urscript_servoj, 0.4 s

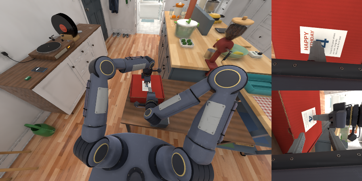R joints -4 47 41 139 42 -86 -135, 438 -28 162, 93 9 -36, 36 3 93, 59. L joints -15 56 17 68 -36 64 -43, 579 -6 106, 10 -5 -99, -99 -10 -10, 0. Torso joints 422. Base. Camera 47 11 688, 60 9 -80, 15 -99 0
servoj([-0.0760, 0.8239, 0.7187, 2.4266, 0.7411, -1.4996, -2.3566]) # right
rq_move(118) # right
servoj([-0.2535, 0.9821, 0.3001, 1.1837, -0.6344, 1.1167, -0.7461]) # left
rq_move(255) # left
set_torso([0.422])
set_base([0.000, 0.000, 0.0000])

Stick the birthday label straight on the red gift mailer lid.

servoj([-0.0370, 0.7202, 0.7970, 2.4938, 0.8199, -1.4712, -2.3697]) # right
rq_move(58) # right
servoj([-0.2558, 0.9656, 0.2936, 1.2555, -0.6406, 1.0711, -0.7120]) # left
rq_move(249) # left
